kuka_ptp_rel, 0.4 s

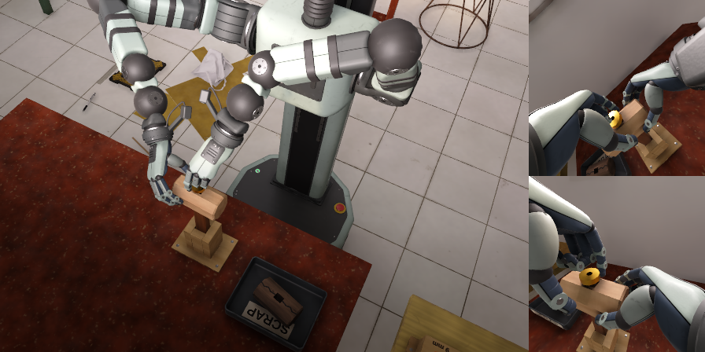R joints 121 57 61 123 26 8 -7, 504 -86 240, 1 74 -67, 100 -1 -1, 50, tips 12 6 104, 19 68 105, 4 69 105, -10 67 102. L joints 145 4 60 104 46 -8 14, 484 -61 282, -1 -21 -98, -100 8 0, 31, tips 13 -10 105, 13 -71 105, 5 -36 62, -8 -33 56. Torso joints 661. Base. Camera 911 272 1087, -51 -22 -83, -46 89 5

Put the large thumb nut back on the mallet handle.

R: PTP_REL {A1 0.01, A2 -0.10, A3 0.02, A4 0.00, A5 0.03, A6 0.06, A7 0.08}
R: GRIP(34.9)
L: PTP_REL {A1 2.00, A2 1.54, A3 1.44, A4 5.23, A5 0.79, A6 0.98, A7 3.15}
L: GRIP(29.4)
L: SET_index({index_x -0.1, index_y 1.7, index_z 0.0})
